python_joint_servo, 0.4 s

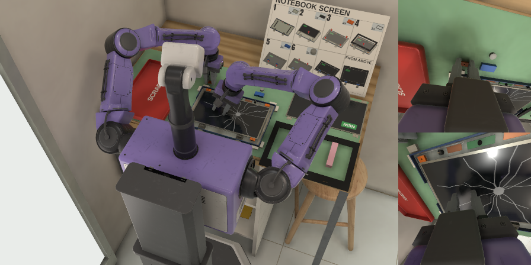R joints 122 21 63 108 -42 -58 88, 422 44 36, 1 33 -94, -1 -94 -33, 30. L joints 128 18 40 85 -25 -77 61, 557 135 26, 0 0 -100, -1 -100 0, 17. Torso joints 637. Base. Camera -566 -350 1228, 56 28 -78, 38 -92 -6
right.servo_j([2.138, 0.359, 1.091, 1.883, -0.734, -1.016, 1.536])
right.gripper.move(0.030)
left.servo_j([2.231, 0.318, 0.702, 1.479, -0.434, -1.341, 1.064])
left.gripper.move(0.017)
torso.move(0.637)
base.move(0.000, 0.000, 0.000)

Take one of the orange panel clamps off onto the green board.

right.servo_j([2.119, 0.356, 1.083, 1.879, -0.750, -0.997, 1.528])
left.servo_j([2.220, 0.316, 0.704, 1.467, -0.429, -1.341, 1.056])
left.gripper.move(0.032)
